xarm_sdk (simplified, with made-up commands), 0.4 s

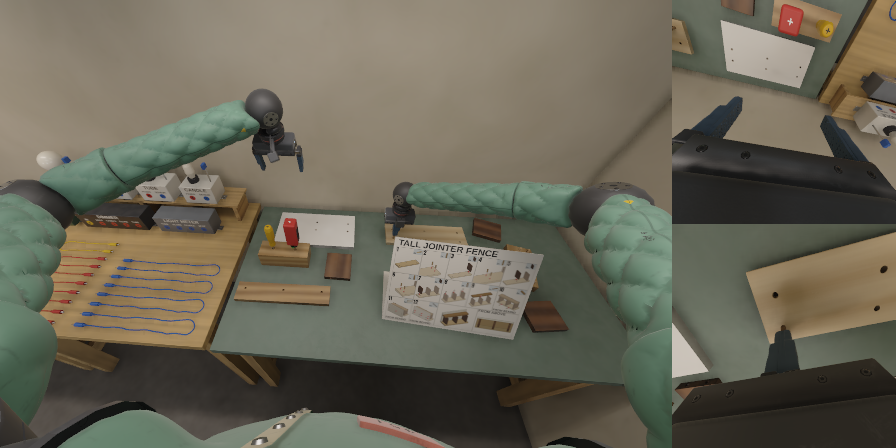R 844 -195 59, 0 0 -100, 0 -100 0, 0. L 801 219 394, 26 0 -97, 0 100 0, 110. Base. Camera 147 6 858, 67 4 -74, 7 -100 0
right.set_servo_cartesian([844.3, -194.7, 58.9, -179.9, -0.2, 0.1])
right.set_gripper_position(0)
left.set_servo_cartesian([801.4, 218.9, 393.9, 180.0, 14.8, 180.0])
left.set_gripper_position(850)
base.move(0.0, 0.0, 0.0)

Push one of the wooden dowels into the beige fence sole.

right.set_servo_cartesian([844.4, -194.2, 45.9, -180.0, -0.3, 0.1])
right.set_gripper_position(2)
left.set_servo_cartesian([801.5, 218.9, 393.8, 180.0, 14.8, 180.0])
